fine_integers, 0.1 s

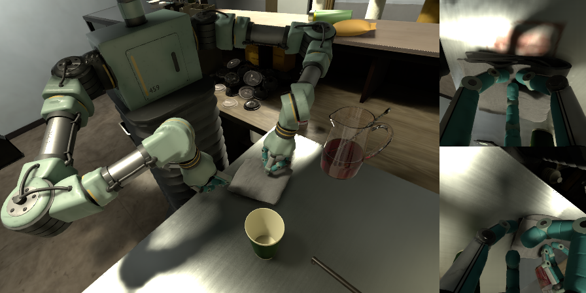R 385 -62 993, -4 23 -97, -17 96 24, 10, tips 0 0 147, 17 10 109, -17 10 108. L 420 143 941, -16 -22 -96, 59 76 -28, 12, tips 0 14 146, 12 -7 147, -12 -7 147. Camera 769 -218 1519, -65 35 -68, 59 79 -15
38509,-6186,99255,2641,-30906,-3724,1003,0,14,14678,1690,999,10878,-1664,973,10831,42038,14286,94144,-9885,-28677,4100,1181,0,1359,14567,1200,-699,14653,-1236,-707,14669

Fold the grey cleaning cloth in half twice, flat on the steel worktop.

38488,-6201,99257,2643,-30907,-3727,996,0,47,14653,1681,987,10873,-1700,959,10807,41663,13914,94103,-10154,-29215,3451,2319,0,2259,14667,1700,-999,14653,-1736,-1007,14669
